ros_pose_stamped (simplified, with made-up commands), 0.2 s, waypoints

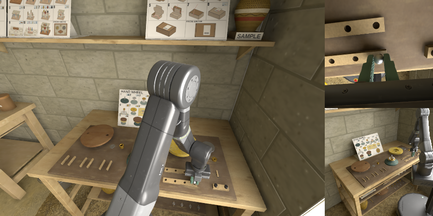R 142 -383 44, 0 0 -100, -65 -76 0, 17. Base. Camera -94 -50 730, 72 -44 -54, -52 -85 0
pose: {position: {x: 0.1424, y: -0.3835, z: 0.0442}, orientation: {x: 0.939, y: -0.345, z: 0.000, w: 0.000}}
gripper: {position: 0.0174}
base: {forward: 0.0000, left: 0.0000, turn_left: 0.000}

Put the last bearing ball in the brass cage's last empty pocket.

pose: {position: {x: 0.1614, y: -0.3678, z: 0.0667}, orientation: {x: 0.949, y: -0.316, z: 0.002, w: 0.009}}
gripper: {position: 0.0115}
base: {forward: 0.0001, left: -0.0001, turn_left: 0.000}
